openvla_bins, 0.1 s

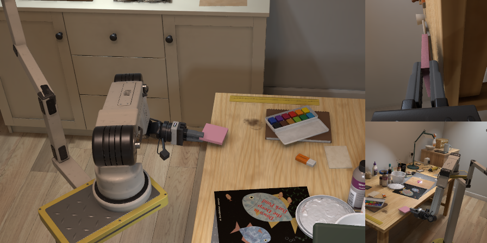R 56 50 1807, 98 15 -14, -2 77 64, 9. Camera 1209, -5 -77 -63

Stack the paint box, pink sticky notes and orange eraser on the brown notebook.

137 119 121 128 120 129 0
